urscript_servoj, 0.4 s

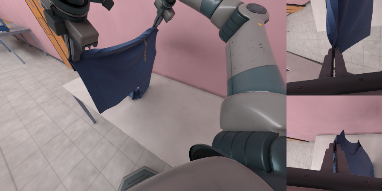R joints 117 45 -99 64 -94 65 -93, 863 -458 1305, 71 -2 -71, -65 -40 -64, 6. L joints 140 12 -102 110 102 -96 30, 541 51 1306, 55 33 -76, -65 -40 -65, 5. Torso joints 727. Base. Head -24 46. Camera 130 -35 1453, 63 -28 -72, -41 -91 0
servoj([2.0399, 0.7907, -1.7302, 1.1094, -1.6331, 1.1304, -1.6252]) # right
rq_move(242) # right
servoj([2.4440, 0.2106, -1.7887, 1.9236, 1.7737, -1.6731, 0.5300]) # left
rq_move(244) # left
set_torso([0.727])
set_base([0.000, 0.000, 0.0000])
set_head([-0.4205, 0.7983])

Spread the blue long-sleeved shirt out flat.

servoj([2.0394, 0.7909, -1.7292, 1.1102, -1.6362, 1.1294, -1.6236]) # right
rq_move(241) # right
servoj([2.4433, 0.2094, -1.7900, 1.9235, 1.7731, -1.6738, 0.5309]) # left
rq_move(255) # left
set_torso([0.684])
set_base([0.000, 0.000, -0.0005])
